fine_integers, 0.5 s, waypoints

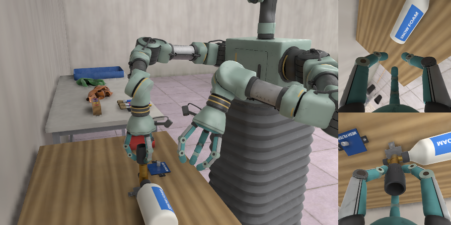R 560 -30 991, 0 0 -100, 87 49 0, 34, tips 0 -25 145, 23 12 146, -20 13 145. L 541 221 1074, 50 0 -86, -62 -69 -36, 36, tips 0 26 147, 22 -13 147, -22 -13 147. Base. Camera 968 776 1433, -51 -80 -31, -84 54 -1
56012,-3048,99056,-15871,-27103,-58,3357,0,-2464,14549,2255,1245,14610,-1994,1328,14536,54098,22123,107421,-26226,11123,-7034,3584,0,2615,14669,2242,-1268,14686,-2243,-1284,14686,0,0,0

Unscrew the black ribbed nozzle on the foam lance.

55819,-2767,99109,-16527,-26675,19,3409,0,-2640,14562,2430,1325,14627,-2140,1396,14557,54121,22083,107417,-26224,11127,-7029,3635,0,2625,14668,2279,-1276,14697,-2279,-1295,14697,-10,-11,-5
